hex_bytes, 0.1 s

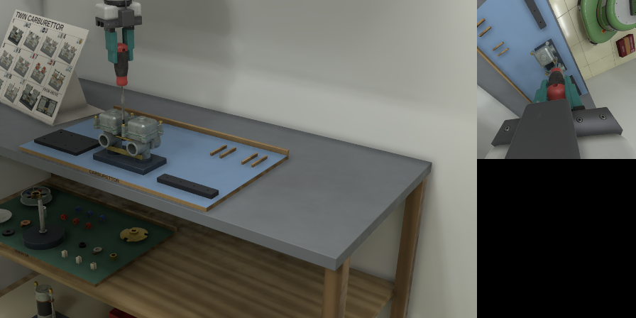R -268 406 1549, 0 100 0, -78 0 -62, 31. Base. Camera 705, 1 39 92, 100 -2 0

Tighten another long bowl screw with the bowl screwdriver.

8008008008007FE8E1C53800800800
